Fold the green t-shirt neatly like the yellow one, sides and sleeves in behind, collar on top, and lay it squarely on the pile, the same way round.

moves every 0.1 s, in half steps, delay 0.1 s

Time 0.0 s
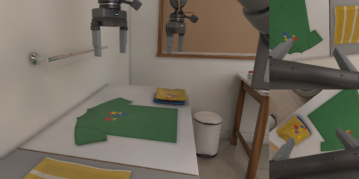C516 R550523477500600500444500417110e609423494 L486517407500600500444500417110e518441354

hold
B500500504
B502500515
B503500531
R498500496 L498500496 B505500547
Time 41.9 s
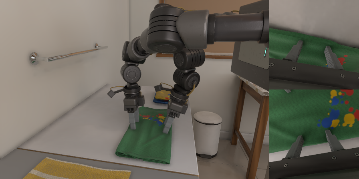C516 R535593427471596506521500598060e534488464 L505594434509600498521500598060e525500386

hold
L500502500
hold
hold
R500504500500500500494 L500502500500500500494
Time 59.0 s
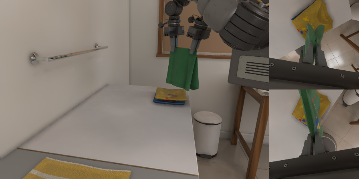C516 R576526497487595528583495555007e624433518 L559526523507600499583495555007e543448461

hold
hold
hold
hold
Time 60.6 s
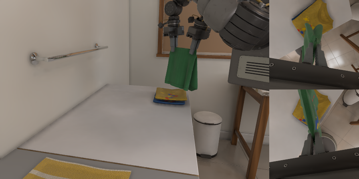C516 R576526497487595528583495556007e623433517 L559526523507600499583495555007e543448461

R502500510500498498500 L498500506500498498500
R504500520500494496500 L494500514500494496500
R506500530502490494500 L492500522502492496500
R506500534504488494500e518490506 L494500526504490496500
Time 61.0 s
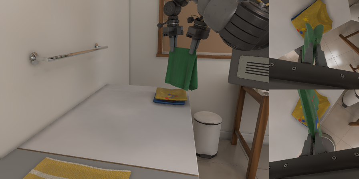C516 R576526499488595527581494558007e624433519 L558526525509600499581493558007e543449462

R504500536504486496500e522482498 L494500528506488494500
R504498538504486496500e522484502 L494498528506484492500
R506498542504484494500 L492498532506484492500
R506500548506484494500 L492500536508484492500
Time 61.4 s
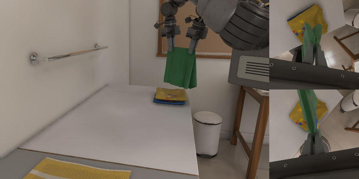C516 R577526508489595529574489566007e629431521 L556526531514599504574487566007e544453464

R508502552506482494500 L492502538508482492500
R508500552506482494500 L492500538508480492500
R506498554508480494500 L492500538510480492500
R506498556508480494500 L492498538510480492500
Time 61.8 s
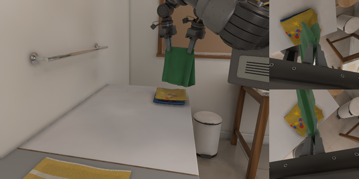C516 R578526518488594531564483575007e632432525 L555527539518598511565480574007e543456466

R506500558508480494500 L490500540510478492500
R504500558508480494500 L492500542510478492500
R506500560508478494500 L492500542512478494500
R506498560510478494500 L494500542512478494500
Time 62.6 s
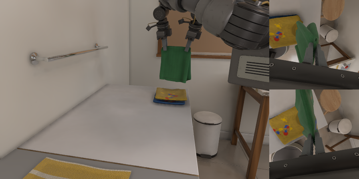C516 R580526541485591538539470587007e641435534 L551527554520593531539464585007e543464469

R502502554508482496500 L496502536512482496500
R502504552510482498500 L496504534510482496500
R502506546508482498500 L496508530510482496500
R502510544508484498500 L496508528510482496500
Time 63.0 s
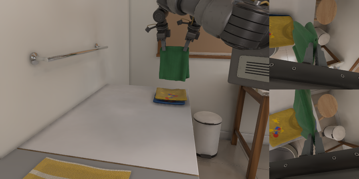C516 R580527551482589541528465589007e645438539 L550527561518590539527457586007e542467470

R500512540508486498500 L498512526510484498500
R500514538506486498500 L498514524508486498500
R500514534506488498500 L496516520506488498500
R500516528504490500500 L498516518506490498500
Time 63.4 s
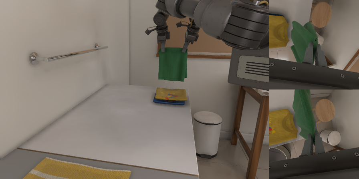C516 R580530558480588542520461590007e646440541 L550530565515588545519453586007e541470470

R500510516504494500500 L500510512
R502504506
hold
hold
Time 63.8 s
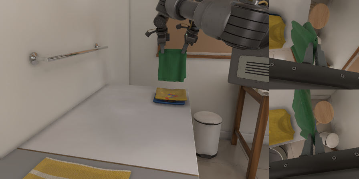C516 R580532561478587543517460590007e647442543 L550532567514587547516451586007e542472471

R500498500500498500500
hold
hold
hold
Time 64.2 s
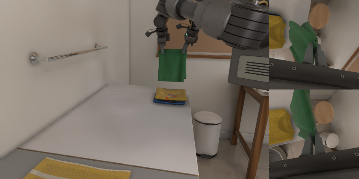C516 R580531562478587543516460590007e648442544 L550532567514587547516451586007e542472471

hold
hold
hold
hold
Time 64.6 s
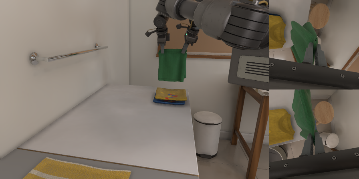C516 R580531561478587543516460590007e648442544 L550532567514587547516451586007e542472471

hold
R500500498
hold
hold
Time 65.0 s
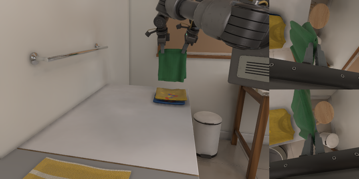C516 R580531561478587543516460590007e648442544 L550532567514587547516451586007e542472471

hold
hold
hold
hold
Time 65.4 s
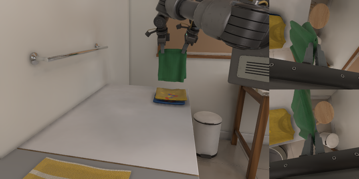C516 R580531561478587543516460590007e648442544 L550532567514587547516451586007e542472471

hold
R502510500 L502510500
R502520498 L502520498
R502528498 L502528498
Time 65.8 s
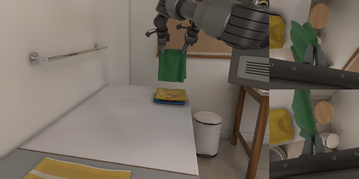C516 R580533561478587543516460590007e647443544 L550534567514587547517451586007e541473471

R500528498 L500526498
R500528496 L500528498
R502526494 L500528496
R500528492 L498528492
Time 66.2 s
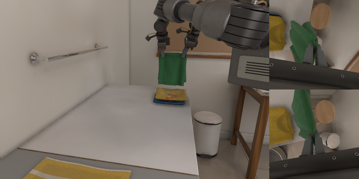C516 R580538561478587543516460590007e646446545 L550539567514587547517451586007e539476471

R498530490 L498528488
R496530484 L498530484
R496528480 L496526482
R496520480 L496520480
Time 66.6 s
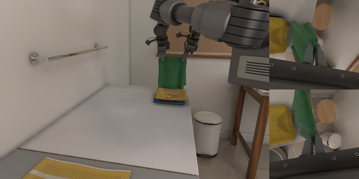C516 R580545558478587543516460590007e642450546 L550545564514587547516451586007e533479469

R496516478e480502492 L496516478
R496514476e480500490 L496514476
R496512474 L494512474
R496512472 L494512472
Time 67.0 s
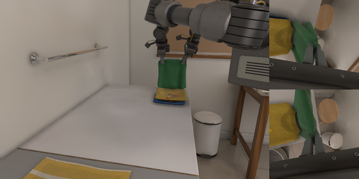C516 R579548554478587543516460590007e638451545 L549548559514587547516451585007e527481466

R496512472 L494512472
R494514470 L494512470
R494512470 L494512470498500498500
R494514468 L492514466
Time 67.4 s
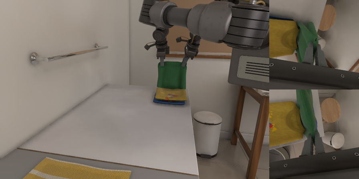C516 R578550548478587543516460590007e634451543 L548550554514587547516451586007e521482462

R494514466 L492516466498500498500
R492516464 L492516466498500498500
R492514464 L494514466
R494516466 L494516466
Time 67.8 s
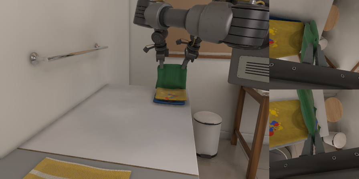C516 R577553541478587543516460590007e628453540 L546554547515588546516452586007e515484458

R496518468 L494516466498500500500
R494520468 L494518468
R494520468 L494520468498500500500
R494520468 L494522468e480504482
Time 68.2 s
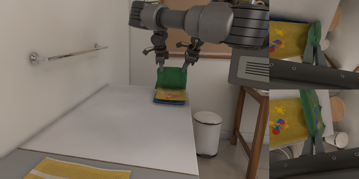C516 R576557536478587543516460590007e624454538 L546557541515588545516453587007e512485455

R494520468 L492520468498500500500e480502480
R494522468 L494520470
R496522470 L494522470
R496514480 L496514480
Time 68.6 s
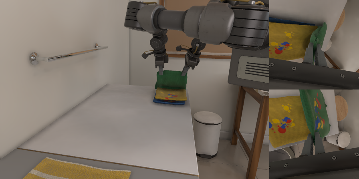C516 R575561529478587543516460590007e616458533 L544561534515588544517454587007e507487450

hold
hold
hold
hold
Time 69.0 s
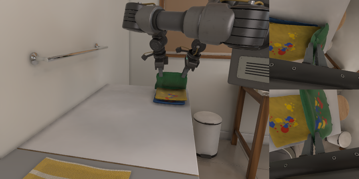C516 R574562528478587543516460590007e615459532 L544562533515588544517454587007e506488449

L500500500
hold
hold
hold
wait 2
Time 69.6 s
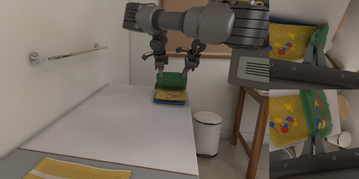C516 R574562528478587543516460590007e615458532 L544562533515588544517454587007e506488449

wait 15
R498508488e484500486 L498508488
R496518476 L496516478500500498500
R494522468 L494522470
R494522468 L492524470500500498500
R494522472500502500500 L494522472500502498500
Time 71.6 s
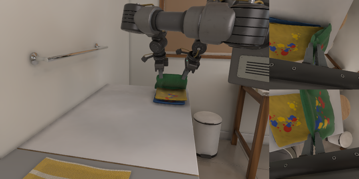C516 R574565524478587543516460590007e611460529 L543565530516588544517454587007e504489447

R496522472 L494522472
R496522474 L494520472
R494522472 L494520472
R494522474 L494520474
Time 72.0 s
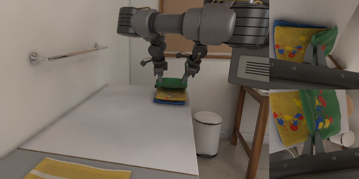C516 R573569519478587543517460590007e606464525 L542569524517588544517454587007e500492442

R494520474 L496522474
R496520474 L496522474
R496520474 L496522474502500498500
R496522474 L494520474
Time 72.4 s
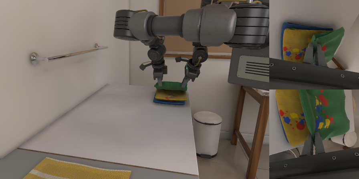C516 R572573514478587543517460590007e601467521 L542573519517588544517454587007e498495439

R496520476 L494520474504500498500
R496520476 L494518478
R496516480 L496518480
R496516480 L498514482502498500500
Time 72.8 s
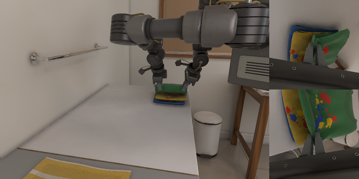C516 R571578508478587544517459590007e596472516 L540578514518587546517451586007e494500433

R496514482 L498514482
R498514482 L496512484502500498500
R498512484 L496512484502500498500
R498512486 L496512486
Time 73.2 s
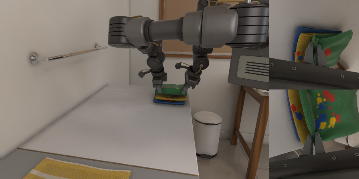C516 R570581505478587544517460590007e594475513 L540581511518587547517450585007e493502430

R498510486 L498512486502500500500
R498510488 L498510488
R498510488 L498510488
R498510492
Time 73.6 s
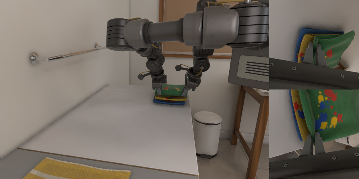C516 R570582503478587544517459590007e593476511 L539582509518586548517449584007e492503427

L498508496
L498506498
hold
hold
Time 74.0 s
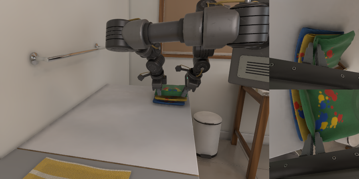C516 R570582502478587545517458589007e592477510 L539582508519585548517449584007e491504427

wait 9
R498502496 L496502496
R496500494496500500511 L494498494498500500510
R496498492 L494498492
R498498492498500500517 L496498494498500500516
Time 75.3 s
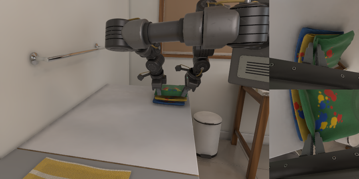C516 R569582502478587544517459590009e592477510 L539582507519586548517449584013e491504426

R498496494 L498494496
R500494494500500500510 L500492496500500502510
R500490492498500500500 L500490492498500502500
R498488490496500500506 L500490488496500502506
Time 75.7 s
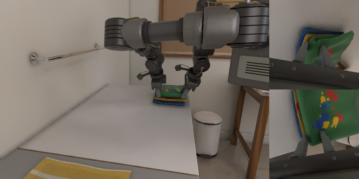C516 R569581500478587544517459590034e592476509 L538581506518586548517449585033e491503425

R498484488492500500500 L498484486494500500500
R496480484490500502505 L496480484492500502505
R496470480486500504500 L496470480488500502500
R496462478482500504505e526462526 L496462478484500504506e506448512
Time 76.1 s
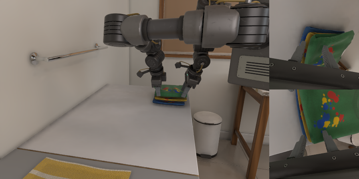C516 R568578497477589539517464592045e593473511 L538578503517588544517453587044e490499425

R498450478480500504500 L496450478482500504500e508436514
R496442480480500504500 L496442480480500504500
R498438484482500504500 L500436486480500504500
R498440490484500502500 L500438492480500504500
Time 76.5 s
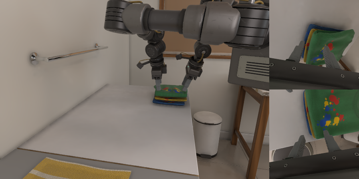C516 R568566493475593526518478596050e601463519 L537566499515594532518466592050e493485428

R500460494490500502500 L500460496
R500484498
hold
hold
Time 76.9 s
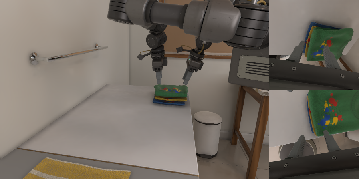C516 R568561492474594522519483597050e605459521 L537561498514595526518471594050e494481430

hold
hold
hold
L502500500
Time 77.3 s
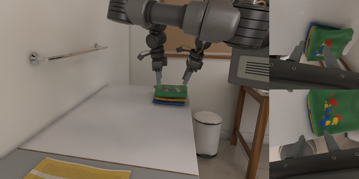C516 R568561492474594522519483597050e605459521 L537561498514595526518471594050e494481430

hold
hold
hold
R502496500498500498540 L498496496496500502540
R506490500496500498540 L494490488494500504540
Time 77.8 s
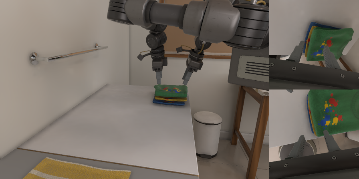C516 R568561492474594522518483597050e605459521 L537561498514595526519471594050e494481430

R510480500496500496540 L490480476492498506540
R516472498496500496540 L486472464494498506540
R520464498496500496540 L482462452494498504537
R524458498496500496527 L476456442494500504500
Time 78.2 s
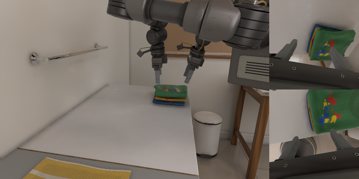C516 R570557492477595519518485597090e608457523 L535557493511597522519476595095e495477429

R526450498496500496500 L472448436492500504500e488454448
R530446498496500496500 L470444432492500504500e490448440
R532446498494500496500 L470444428492498504500e496436434
R530446498494500496500 L470444428492498504500e500438434
